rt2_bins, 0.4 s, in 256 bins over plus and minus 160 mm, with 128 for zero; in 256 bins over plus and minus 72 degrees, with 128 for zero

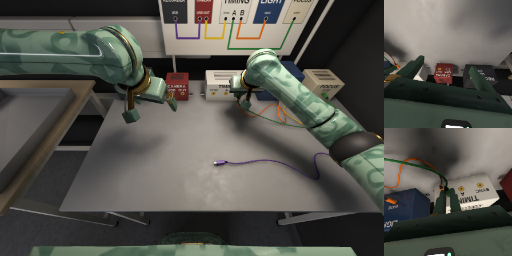R 638 -190 82, 54 -1 -84, 0 100 -1, 11. L 496 112 158, 41 -10 -90, 26 97 1, 110. Base. Head 0 52. Camera 163 0 463, 61 0 -79, 0 -100 0

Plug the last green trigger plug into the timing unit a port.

0 129 132 125 128 128 128 254 128 128 128 128 128 128 0 128 128 128 128 128
